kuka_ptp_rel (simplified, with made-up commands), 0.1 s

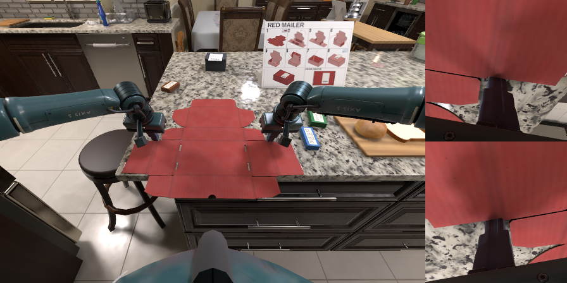R joints 95 39 -109 89 -102 61 -127, 577 -200 930, 34 2 -94, -4 100 1, 0. L joints 88 40 -99 89 -108 66 -129, 582 199 930, 36 -1 -93, 6 100 1, 0. Torso joints 414. Base. Head 0 43. Camera 113 -1 1347, 73 0 -68, 0 -100 0

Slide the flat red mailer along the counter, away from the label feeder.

R: PTP_REL {A1 0.60, A2 0.36, A3 -0.47, A4 0.97, A5 0.09, A6 0.02, A7 0.53}
R: GRIP(0.3)
L: PTP_REL {A1 0.24, A2 0.51, A3 -0.02, A4 1.04, A5 -0.05, A6 0.33, A7 0.46}
SET_torso({t1 -2.3})
